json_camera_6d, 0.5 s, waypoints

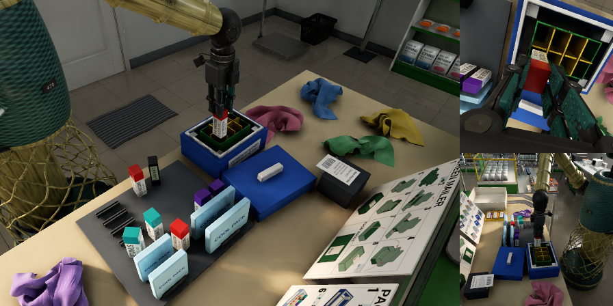R -27 -136 895, -5 72 69, 68 -48 55, 27. Base. Camera 756, 6 -72 -69
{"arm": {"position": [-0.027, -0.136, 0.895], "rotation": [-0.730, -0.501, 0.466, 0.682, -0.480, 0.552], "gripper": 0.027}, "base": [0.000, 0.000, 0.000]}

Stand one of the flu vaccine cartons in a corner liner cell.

{"arm": {"position": [-0.030, -0.109, 0.922], "rotation": [-0.730, -0.501, 0.465, 0.682, -0.480, 0.552], "gripper": 0.021}, "base": [0.000, 0.000, 0.000]}
